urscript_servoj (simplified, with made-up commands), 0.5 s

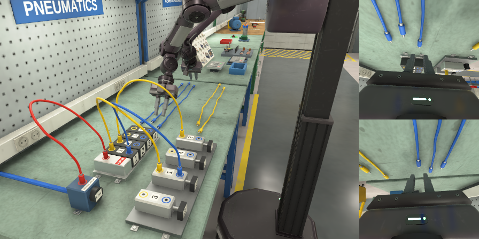R joints 75 19 -121 60 -78 -21 -131, 512 -316 66, 1 -59 -81, 100 3 0, 22. L joints 76 2 -129 52 -80 -8 -121, 510 224 66, -1 59 -81, -100 -1 0, 22. Torso joints 926. Base. Camera 123 1131 510, 28 -85 -43, -95 -31 0
right: servoj([1.3055, 0.3265, -2.1200, 1.0451, -1.3571, -0.3623, -2.2836])
right: rq_move(204)
left: servoj([1.3236, 0.0388, -2.2601, 0.9138, -1.3914, -0.1414, -2.1138])
left: rq_move(204)
set_torso([0.926])
set_base([0.000, 0.000, 0.0000])

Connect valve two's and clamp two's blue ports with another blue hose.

right: servoj([1.1866, 0.2309, -2.1500, 0.8225, -1.2604, -0.3392, -2.3424])
left: servoj([1.1694, -0.0588, -2.2988, 0.6401, -1.3126, -0.1324, -2.2140])
set_base([0.000, 0.000, 0.0005])
